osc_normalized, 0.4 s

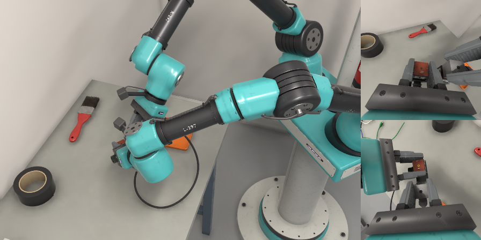R 715 -44 195, 60 14 -79, 18 -98 -4, 27. L 771 -29 167, 18 -87 -47, -98 -18 -4, 30. Camera 953 757 1086, -29 -63 -72, -90 44 -2

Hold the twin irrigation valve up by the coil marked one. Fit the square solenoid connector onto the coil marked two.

[0.000, 0.000, -0.009, 0.008, -0.002, 0.003, 1.00, 0.000, 0.000, 0.000, 0.000, 0.000, 0.000, 1.00]
